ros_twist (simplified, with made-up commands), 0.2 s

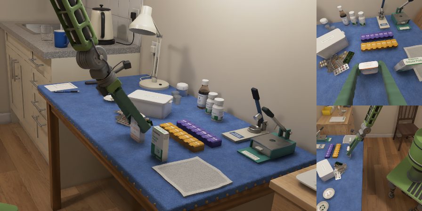R 669 460 71, 41 42 -81, 72 -70 0, 75. Camera 978 -769 596, -18 92 -34, 98 21 6

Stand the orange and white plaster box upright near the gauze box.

twist: {linear: {x: 0.001, y: 0.000, z: 0.003}, angular: {x: 0.00, y: 0.00, z: 0.00}}
gripper: {position: 0.096}
